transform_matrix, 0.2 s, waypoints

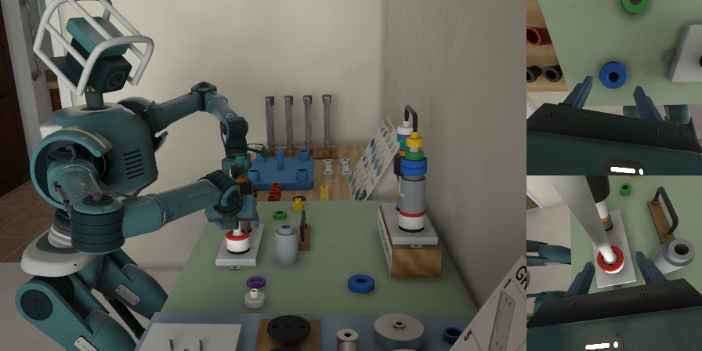R 384 -90 102, 4 73 -68, 100 -2 3, 74. L 340 235 62, 0 0 -100, -26 -97 1, 74. Base. Camera 577 -1297 596, -10 95 -29, 99 9 -5
right matrix: -0.014 0.999 0.035 0.384 0.686 -0.016 0.728 -0.090 0.728 0.035 -0.685 0.102; gripper: 0.074
left matrix: 0.967 -0.256 -0.004 0.340 -0.256 -0.967 -0.005 0.235 -0.002 0.006 -1.000 0.062; gripper: 0.074
base: 0.000 0.000 0.000

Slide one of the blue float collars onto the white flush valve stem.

right matrix: 0.180 0.950 0.253 0.410 0.678 -0.307 0.668 -0.118 0.712 0.051 -0.700 0.118
left matrix: 0.967 -0.256 -0.003 0.339 -0.256 -0.967 -0.004 0.235 -0.002 0.005 -1.000 0.062
